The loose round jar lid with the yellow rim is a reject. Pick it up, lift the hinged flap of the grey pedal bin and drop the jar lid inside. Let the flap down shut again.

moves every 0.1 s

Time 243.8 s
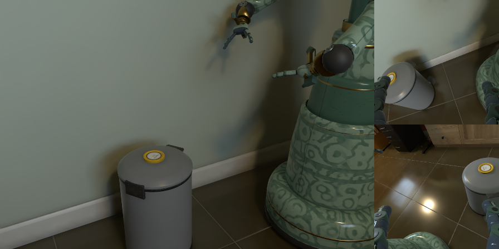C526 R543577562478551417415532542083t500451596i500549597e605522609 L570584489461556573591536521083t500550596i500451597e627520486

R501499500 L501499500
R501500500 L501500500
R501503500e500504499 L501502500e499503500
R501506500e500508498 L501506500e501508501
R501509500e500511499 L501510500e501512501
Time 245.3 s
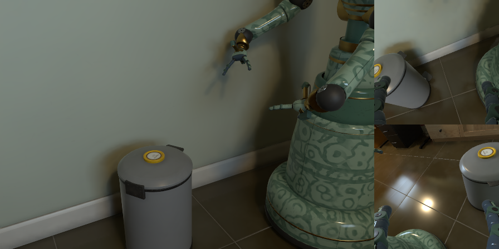C526 R543600562478551417415532542083t500450596i500549597e605545607 L571608489461556573591536521083t500550596i500451597e626543486

R501520500e499521498 L501520500e500522500
R501519500e499520499 L501519500e502523501
R501520500e499520499 L501519500e501523501
R501519500e499520499 L501519500e501523501
R500520500e499521499 L501520500e500522500
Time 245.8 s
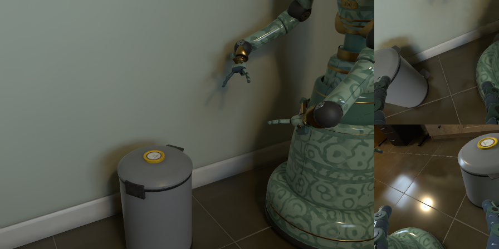C526 R543613562478551417415532542083t500450596i500549597e605556606 L571621489461556573591536521083t500550596i500451597e627556486

R501520501e499520499 L501520500e501522500
R501519500e500520499 L501518500e501523500
R501518500e500520499 L501518500e501522501
R500518500e499520499 L501519500e501522500
R501519500e499520500 L501519501e501522500
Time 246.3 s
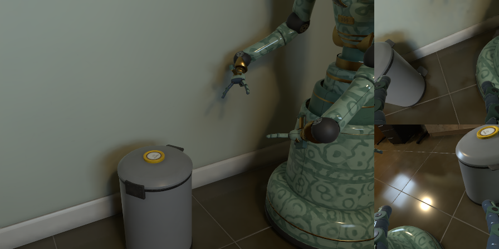C526 R543624562478551417415532542083t500450596i500549597e605567606 L571632489461556573591536521083t500550596i500451597e628568487

R501519500e499520500 L501518500e501522500
R501519500e499520499 L501518500e500522500
R500518500e499520499 L501519500e500522500
R500518500e499520499 L500519501e500522500
R501520500e499520499 L500520501e499522499
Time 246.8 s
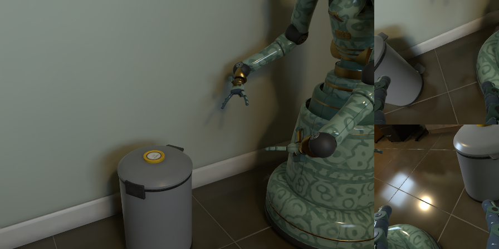C526 R543635562478551417415532542083t500450596i500549597e605577606 L571643490461556573591536521083t500550596i500451597e629580487

R501520500e499520499 L501520500e500522499
R501519500e499520499 L501518500500500500500e501522500
R501518500e500519499 L501518500e501522500
R500519500e499520499 L501519500e500521500
R500518500e499520499 L500519500e500522500
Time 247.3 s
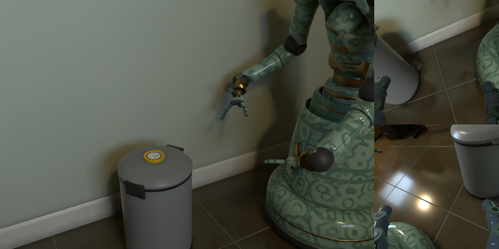C526 R543646562478551417415532542083t500450596i500549597e605588605 L571654489461556573591535521083t500550596i500451597e630592487

R501519500e499520499 L500519500e500522500
R501520500e499520499 L501519500e501522499
R500519500e499520499 L501519500e501522499
R500519500e499520499 L500520500e500522499
R500520500e499520499 L500520500e500522499
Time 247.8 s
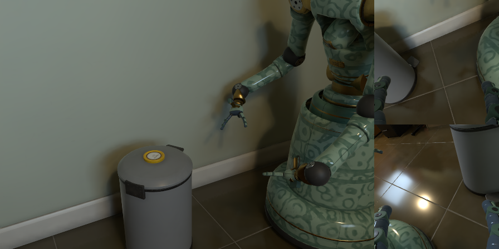C526 R543657562478551417415532542083t500450596i500549597e605599605 L571665489462556573591535521083t500550596i500451597e631605487

R501520500e499520499 L500519500e500522500
R501519500e499520498 L501519500e500522500
R500519500e499520498 L501519500e500521499
R500519500e499519498 L500519500e501521498
R501518500e499519499 L500518500e501521499
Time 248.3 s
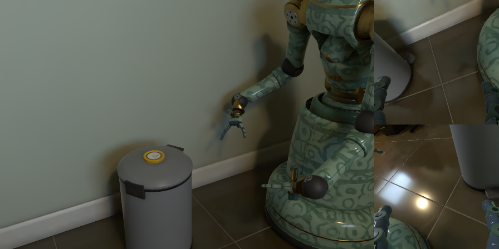C526 R543668562478551417415532542083t500450596i500549597e605610604 L571676489461556573591535521083t500550596i500451597e632617487

R500517500e500519500 L500516500e502521499
R500514500e501518501 L500514500e504522500
R500510499e501515501 L500511500e504519500
R500507500e500510500 L500507500e502511499
R500504500e499505499 L500504500e500505498
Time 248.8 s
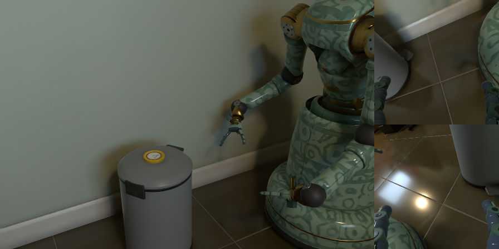C526 R543674562478551417415532542083t500450596i500549597e605618604 L571682489461556573591535521083t500550596i500451597e634627487

Re499502498 L500501500
hold
hold
hold
hold
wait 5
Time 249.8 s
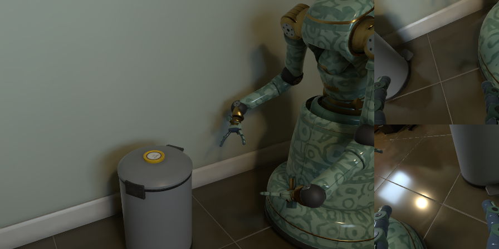C526 R543674562478551417415532542083t500450596i500549597e605618604 L570682489461556573591535521083t500550596i500451597e634627487

R491494493502501502500t500501500i500498500
R480488486504501505500t500505501i500493502
R473484480506502506500t500516504i500475504
R467482475507503506500t500504502i500494502
R464481473507504506500t500513502i500480501
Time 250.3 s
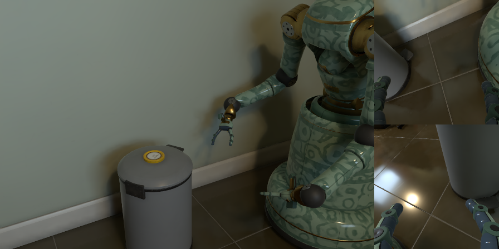C526 R529667552470556423415520548064t500460599i500535600e600619603 L570682489461556573591535521083t500550596i500451597e634627487

R464480472507506505500t500493497i500512496
R464480472507507504500
R464480472507507504500t500490497
R464480471506507503500
R464480471506508502500
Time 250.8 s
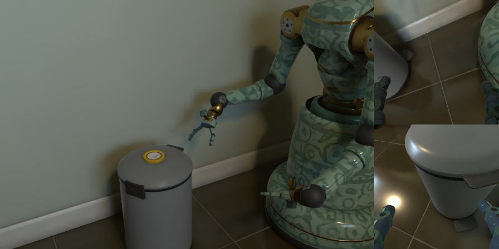C526 R509657536457563435421508560081t500454597i500545597e586623593 L570682489461556573591535521083t500550596i500451597e634627487

R465480471506510501500
R465480470505511501500i500501500
R465481471505512500500
R465481471505513499500
R467481472504513499500
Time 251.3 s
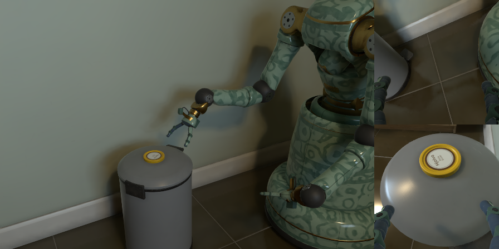C526 R491648522446568451434502575082t500453597i500546597e571623571 L570682489461556573591535521083t500550596i500451597e634627487

R470481474504513499500
R477484479503511499500
R484489485502508499500
R491494492
R497497498500501500500
